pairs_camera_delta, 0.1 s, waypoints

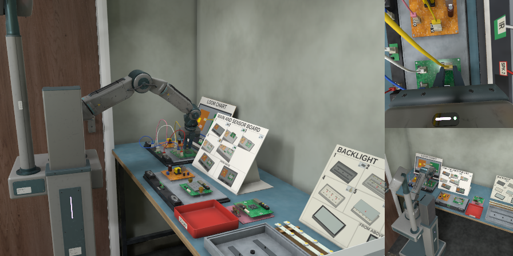R -29 103 1999, -15 84 52, 91 -10 41, 19. Base. Camera 1431, 0 -97 -23

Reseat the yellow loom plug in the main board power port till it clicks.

position x=+0 y=+1 z=+0 rotation rx=-0.4 ry=+0.1 rz=-0.1 grip=+13 | base forward=+1 left=+0 turn_left=+0.0
